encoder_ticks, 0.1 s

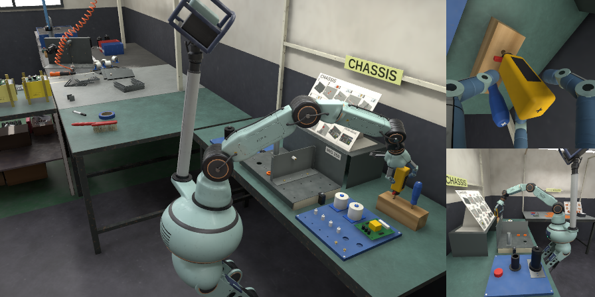R joints 27 43 58 25 50 -44, 673 -269 184, 46 6 -89, 88 9 46, 66, tips 0 -41 146, 36 21 146, -35 21 146. Torso joints 251. Base. Camera -565 -1111 961, 40 80 -45, 90 -45 0
2353,2538,2709,2330,2612,1545,66,0,-41,146,36,21,146,-35,21,146,251,0,0,2048

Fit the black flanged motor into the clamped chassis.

2361,2506,2731,2331,2625,1542,66,0,-41,146,36,21,146,-35,21,147,251,0,0,2048
